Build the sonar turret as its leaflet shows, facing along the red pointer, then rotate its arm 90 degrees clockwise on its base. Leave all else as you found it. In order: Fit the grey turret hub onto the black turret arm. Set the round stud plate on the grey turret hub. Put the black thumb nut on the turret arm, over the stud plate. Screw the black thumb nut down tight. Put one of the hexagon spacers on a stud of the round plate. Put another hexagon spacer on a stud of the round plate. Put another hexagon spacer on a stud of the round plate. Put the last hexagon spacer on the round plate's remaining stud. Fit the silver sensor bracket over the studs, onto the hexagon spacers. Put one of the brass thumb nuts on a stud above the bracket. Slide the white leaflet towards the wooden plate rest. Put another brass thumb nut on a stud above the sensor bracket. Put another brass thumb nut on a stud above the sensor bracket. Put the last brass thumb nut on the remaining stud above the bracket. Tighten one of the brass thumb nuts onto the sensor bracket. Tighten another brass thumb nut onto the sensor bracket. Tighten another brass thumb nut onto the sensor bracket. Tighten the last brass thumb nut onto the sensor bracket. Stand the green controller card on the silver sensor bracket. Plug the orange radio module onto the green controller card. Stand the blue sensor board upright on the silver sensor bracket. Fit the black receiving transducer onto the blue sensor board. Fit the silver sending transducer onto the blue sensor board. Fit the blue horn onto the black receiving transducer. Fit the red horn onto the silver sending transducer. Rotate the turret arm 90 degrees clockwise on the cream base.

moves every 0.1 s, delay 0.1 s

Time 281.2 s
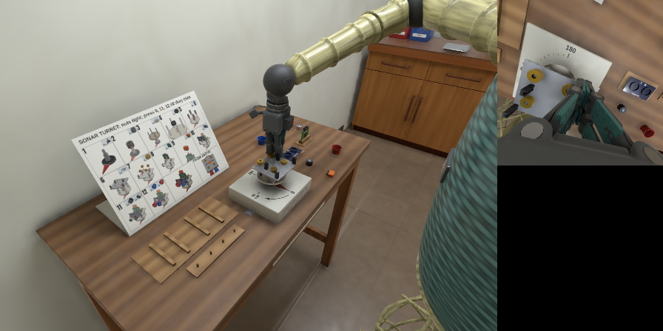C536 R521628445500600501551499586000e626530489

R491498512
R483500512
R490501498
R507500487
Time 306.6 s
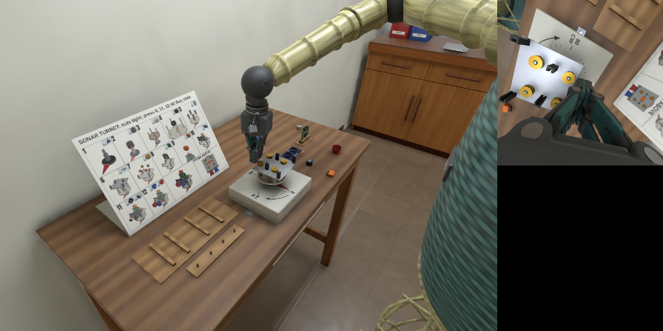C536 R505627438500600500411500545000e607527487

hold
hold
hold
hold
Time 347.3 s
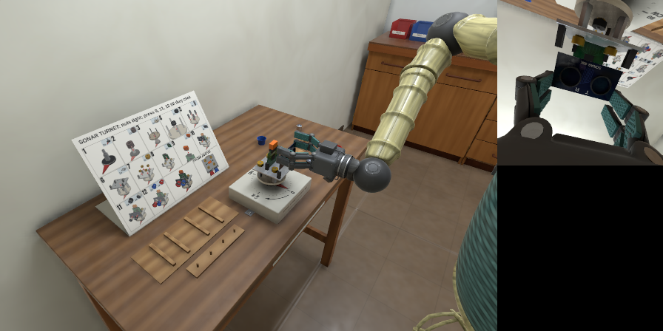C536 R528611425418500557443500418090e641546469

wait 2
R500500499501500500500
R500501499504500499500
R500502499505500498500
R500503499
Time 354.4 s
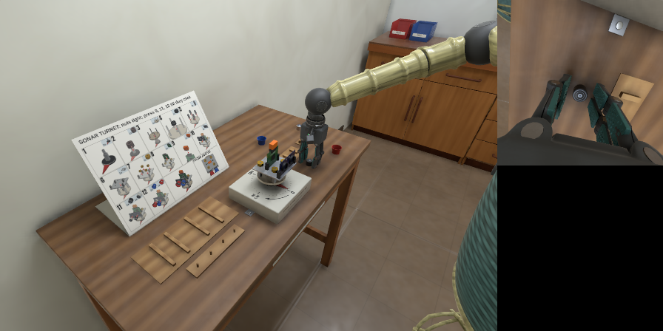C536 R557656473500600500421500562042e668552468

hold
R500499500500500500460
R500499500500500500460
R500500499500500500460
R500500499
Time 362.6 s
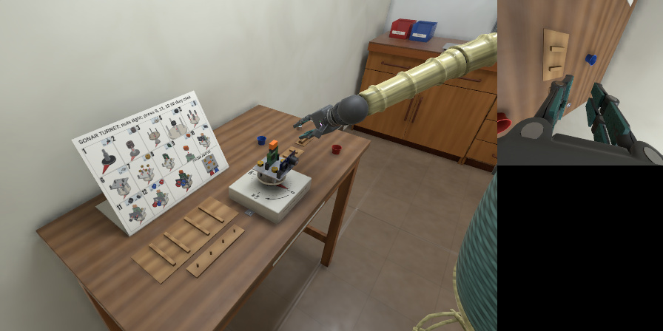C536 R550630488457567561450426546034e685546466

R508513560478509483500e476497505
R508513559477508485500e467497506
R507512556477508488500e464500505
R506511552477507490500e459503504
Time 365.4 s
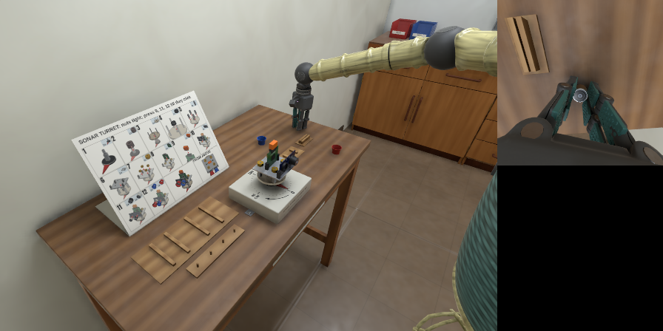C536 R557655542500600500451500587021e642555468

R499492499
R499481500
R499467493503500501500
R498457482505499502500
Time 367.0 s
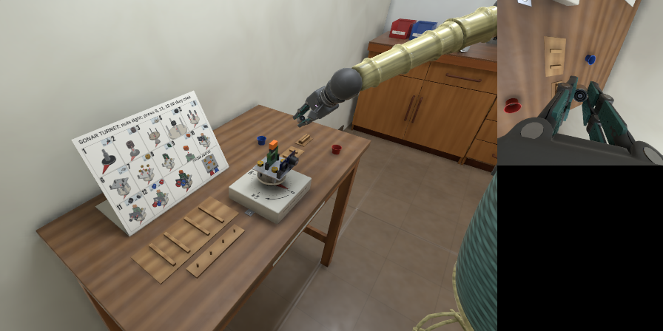C536 R546614475460569561450428548021e679537468

R490477438515492517500e495527498
R489477438516492517500e486525500
R488478438515492517500e481528500
R488478437513491518500e479530499
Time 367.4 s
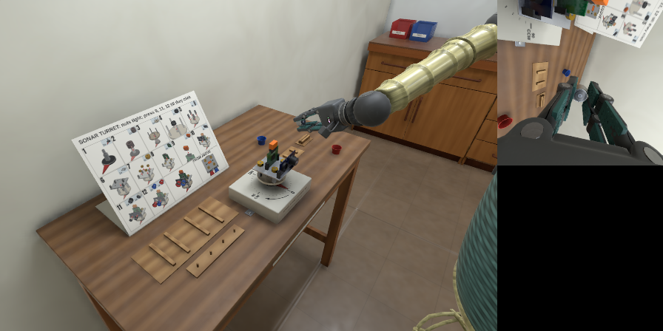C536 R542605451442546567463412528021e677544468

R489480437512490520500e476532498
R490486437512490520500e471538496
R491503443511491518500
R492531459508494513500
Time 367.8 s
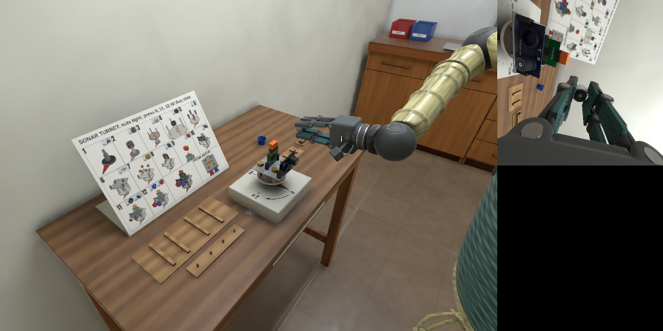C536 R538596424424516563487401508021e667558467

R495553476505496508500
R498558490502498504500e493537488
R499550499e498527490
R499536501
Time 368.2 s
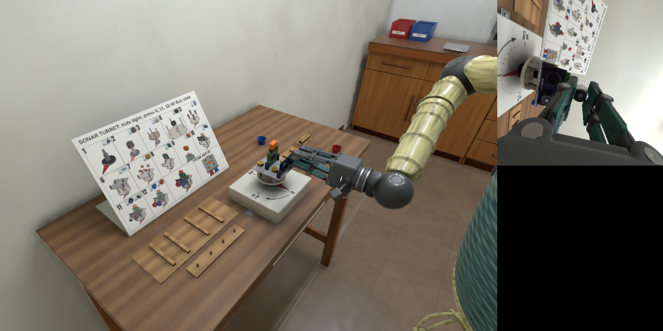C536 R536614412419499558501400500021e659576463

R497523502
R494512503
R494506504
R495502504
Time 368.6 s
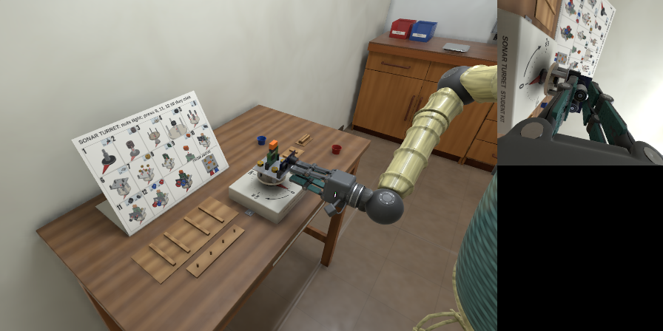C536 R535625412419499558501400500021e657581461

R496500503
R497500502
R497500501
hold
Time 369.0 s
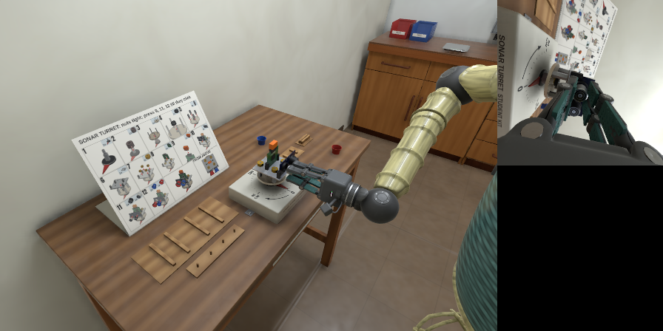C536 R533626414419500558500400500021e656580461

hold
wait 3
R500499500
R500499501500499500500
R499499502
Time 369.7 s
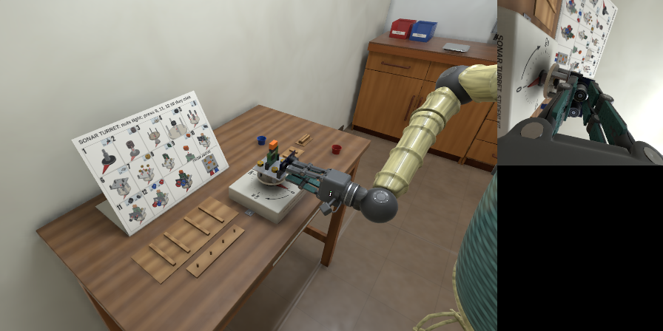C536 R532625414419500558500400500021e656580461

R497499503500499499500
R496499503
R497499503
hold
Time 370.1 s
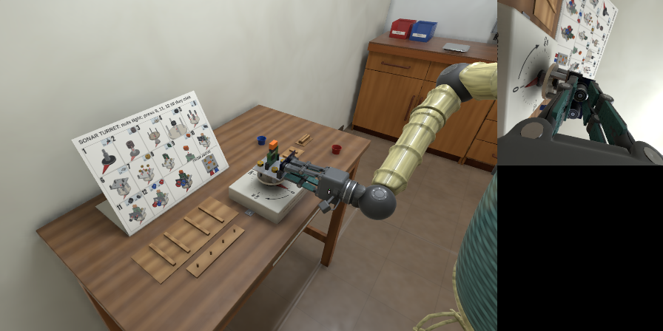C536 R531625416418501557499400500021e656578462

R499500500
R499501499
R498500499
hold
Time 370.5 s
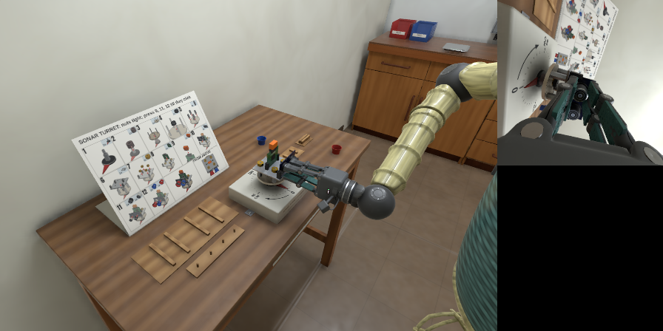C536 R531625416418501557499400500021e656578462

R499499501
R499499501
R497500502
R495500502
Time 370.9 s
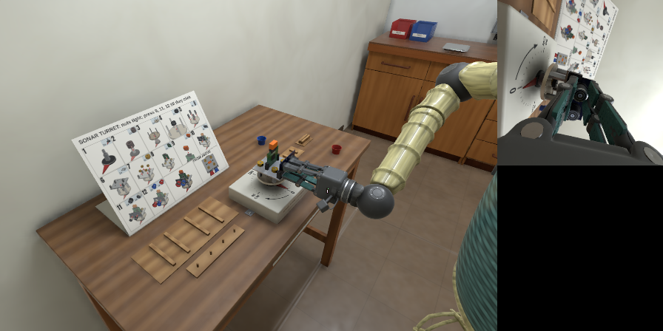C536 R530625416418501557499400500021e656578462

R496500502
hold
hold
R500500500
hold
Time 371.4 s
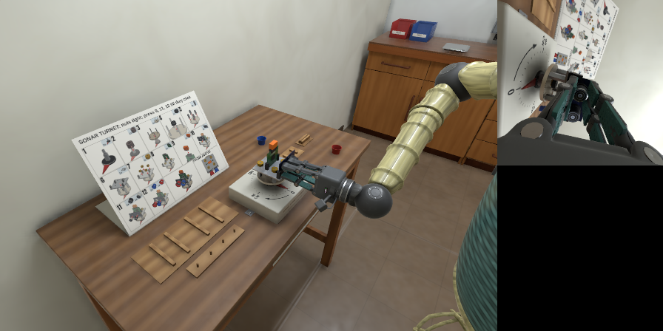C536 R530625417418501557499400500021e655578462

hold
hold
R499500500500500500515
R499500500500500500513
hold
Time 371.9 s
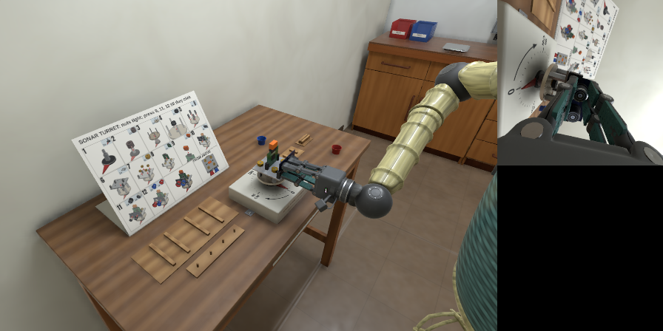C536 R530625417418501557499400500024e655578462

R500500499
hold
R506500495
R514500492
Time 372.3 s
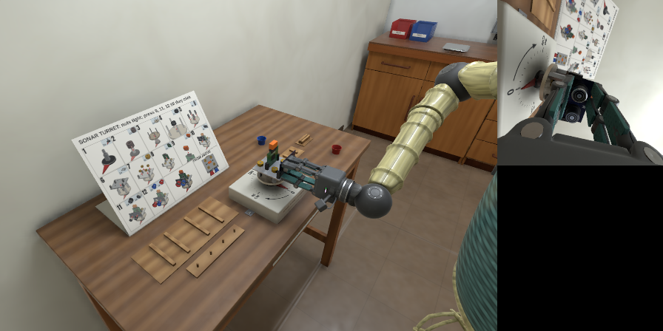C536 R530625416418500557499400500034e656578462

R525499501497502499500
R533498515494504497500
R536498532490506496500e548480503
R535498545488508495500e555473503
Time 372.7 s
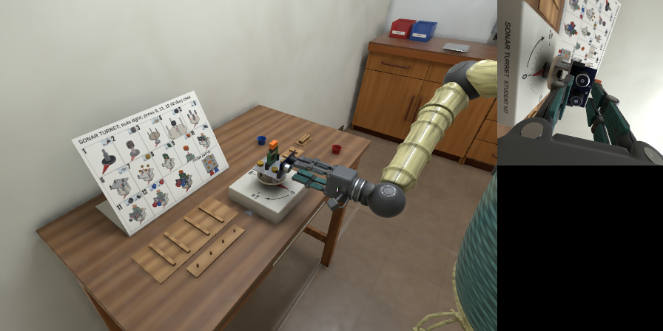C536 R539625418420505560497400505034e664576462

R525497555486508494500
R512496559485509494500
R499494561485510494500
R491488558485510494500
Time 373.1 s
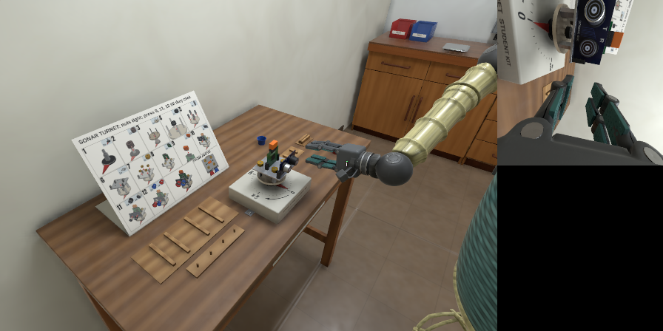C536 R551624440428524566491404525034e683563463

R490472544482512494500e500464507
R492456529480514494500e495462507
R490459522478516494500e487464508
R486472523476518493500e479473508
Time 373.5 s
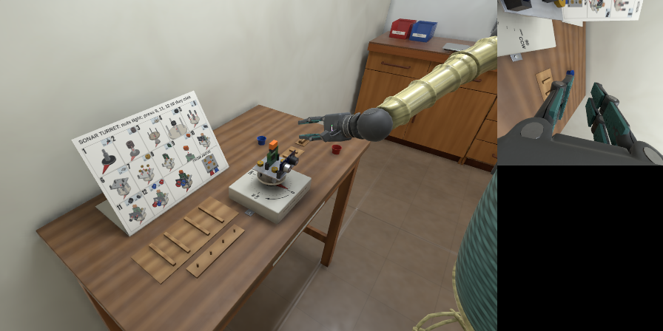C536 R547613460443546568491414551034e685547466

R479489530474520493500e470487507
R472508539473521494500e460499506
R469520546473523494500e455503506
R469524547474524495500e452506504
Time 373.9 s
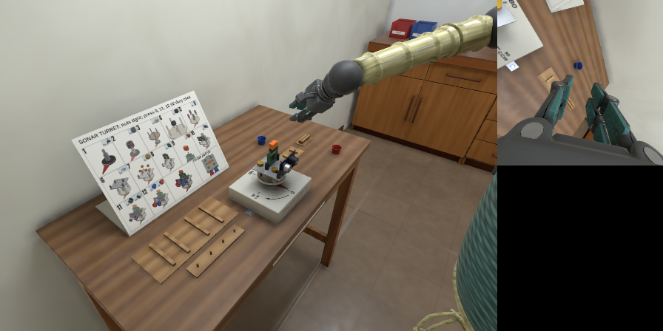C536 R539607474467574558504440580034e673541469

R468523545474524495500e449512501
R469523544475524496500
R471523542477523496500
R473522538479521497500
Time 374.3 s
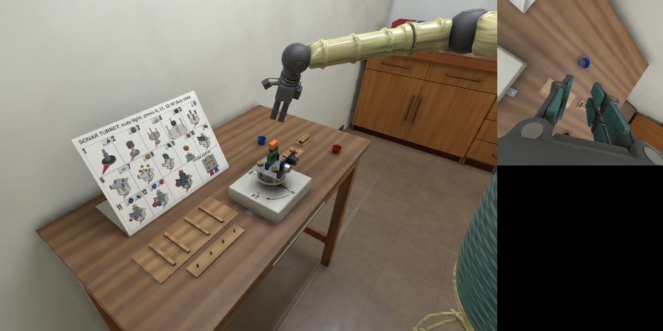C536 R526618494489594532532473591034e650545470

R475522535482520497500
R481529527486516497500e453522488
R487537519490511498500
R494534511495506499500
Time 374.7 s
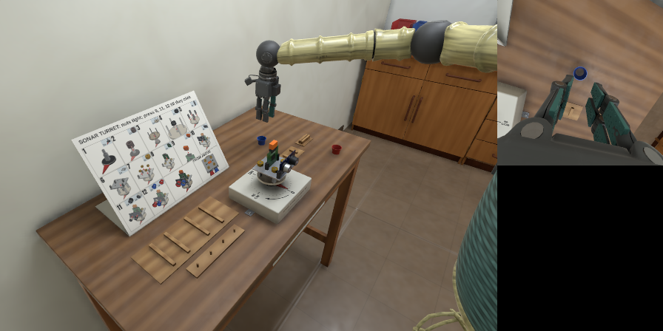C536 R514630510500600502559498581034e623555465

R498524504
R501513500
hold
hold
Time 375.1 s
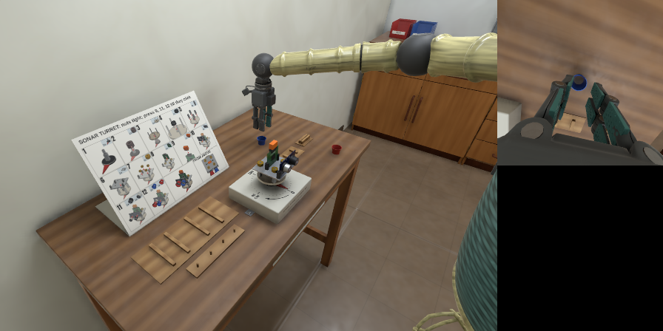C536 R513639512500600499562500579034e620558463

R499500500501500500524
hold
hold
hold
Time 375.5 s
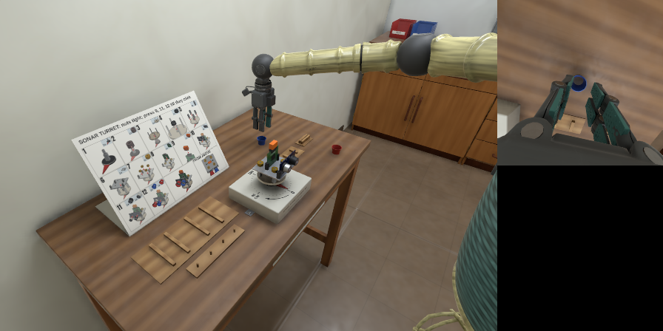C536 R513639512500600500562500579034e621558463

hold
hold
hold
hold
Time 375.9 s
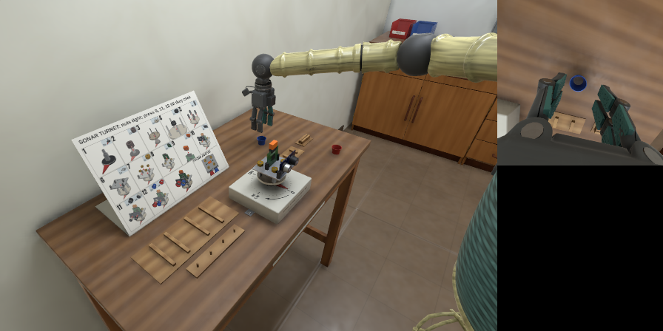C536 R513639512500600500562500579058e621558463

R500500499
R499508499
R498517498
R497525498
R498527499
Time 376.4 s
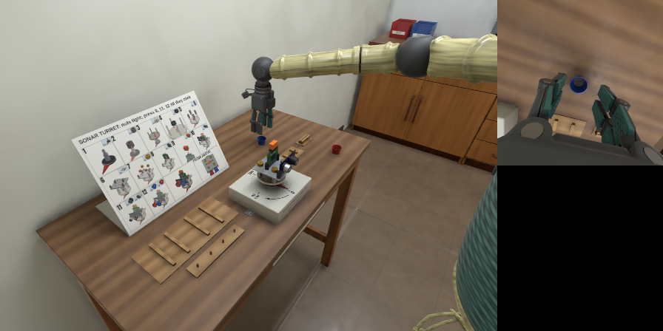C536 R513644512500600500562500579058e619561462

R499524499
R500516499
R500508499
hold
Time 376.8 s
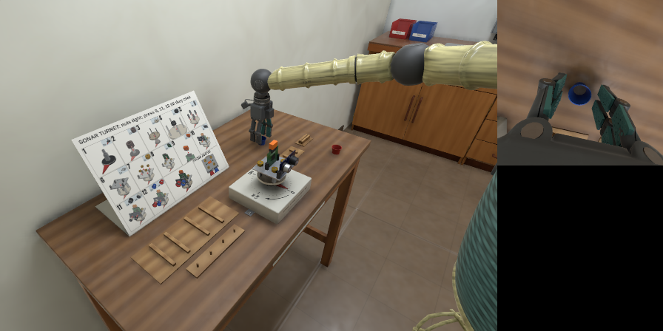C536 R512653512500600500562500579058e617565461

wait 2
R500499500500500500460
R500499500500500500460
R499500500500500500460
hold
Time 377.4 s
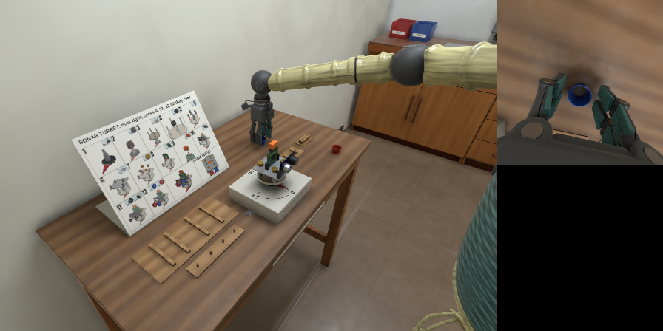C536 R512653512500600500562500579058e617565461

R500500499
R501499499500500500460
R500499500500500500490
R500500500500500500490
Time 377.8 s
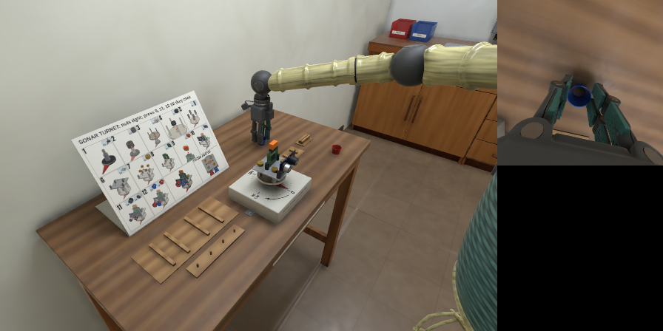C536 R512653512500600500562500579037e617565461

R500495499500500500490
R500485499
R502471496503498501500e515488508
R508459489507493501500e532480513
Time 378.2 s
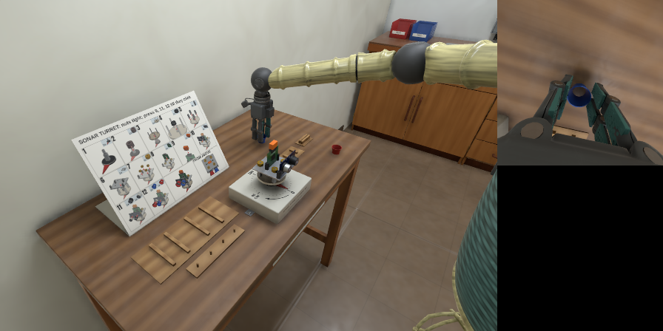C536 R512647511500600502561498579037e620562462

R515458481513487502500
R520471473518481503500
R523484468520478503500
R526489464523476503500e554489507
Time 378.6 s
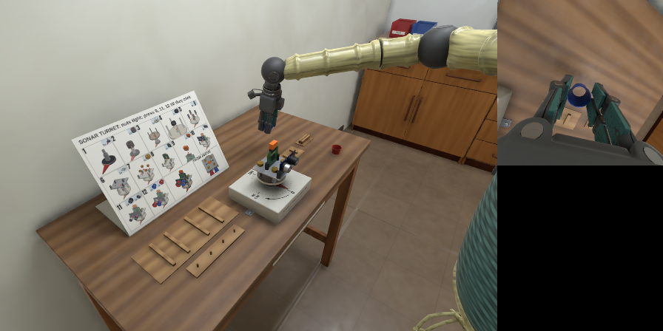C536 R519635502494597523543482588037e635554467

R527490461526474504500
R529489458528473504500
R530489457529473505500
R528489457529474505500e543491499
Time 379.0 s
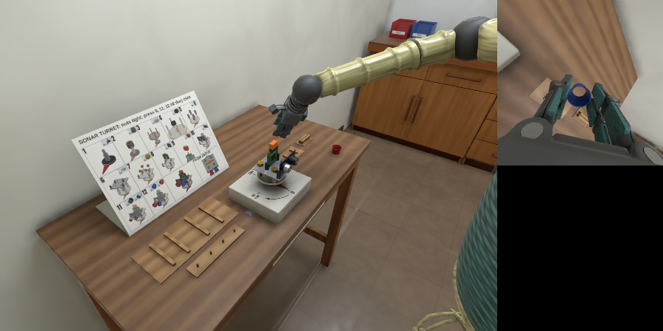C536 R531629485473580553511448584037e658549469

R527490458528477506500e535495497
R526491458528479506500e534505495
R526492456527480507500e534515492
R526493452526482507500
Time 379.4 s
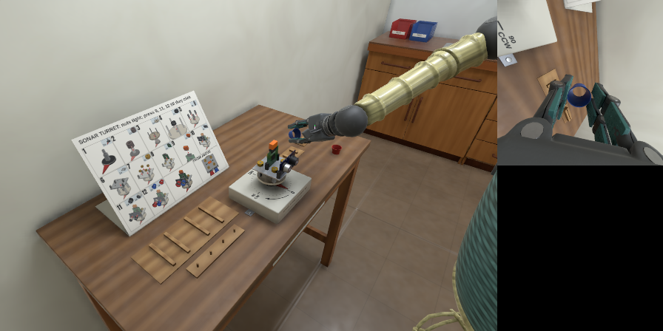C536 R543625467447551568492418556037e675548468

R526496446525484507500
R523499441523486508500
R517502437521488508500e504534492
R508504438518490507500
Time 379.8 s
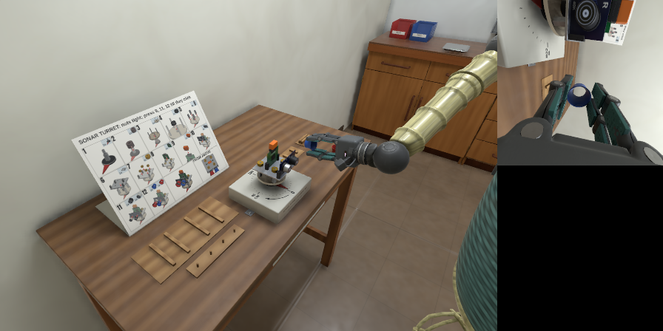C536 R553623443428521566492403523037e685556465

R494505446515492506500
R482505457511494505500
R479505470507496503500
R483504482504498502500
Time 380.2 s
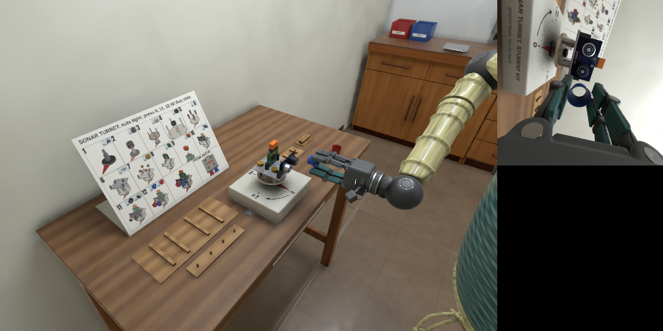C536 R550624421420503560499400503037e675570463

R488502493502499501500
R491501499501499500500
R493500502501499500500
R495500502
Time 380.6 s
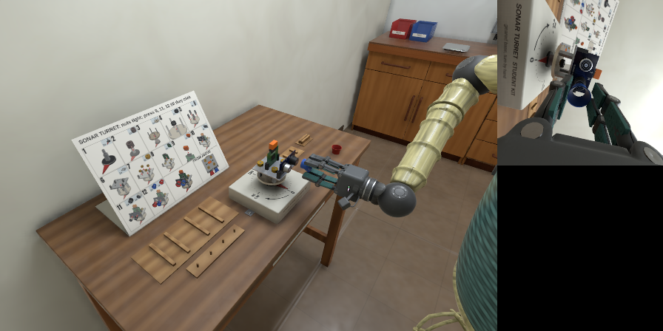C536 R545625419419500559500400500037e667573463

R497500501
R498500501
hold
R499500500
